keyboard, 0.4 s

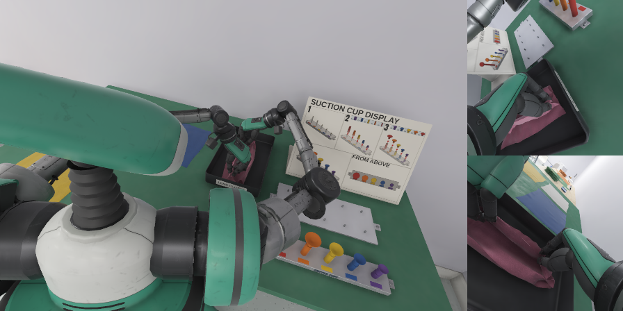R 109 578 723, -14 99 3, -97 -14 19, 0, tips 18 38 126, 22 52 126, 4 45 125, -13 47 122, -28 49 109. L 66 577 554, -13 99 5, -95 -14 26, 0, tips 13 -36 125, 20 -50 125, 4 -49 127, -12 -47 122, -28 -49 109. Base. Camera 619, 8 67 74, 99 -11 0

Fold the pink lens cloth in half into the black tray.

R> a18 f2 w5 q1 j1 L> a17 f2 w6 q1 j1
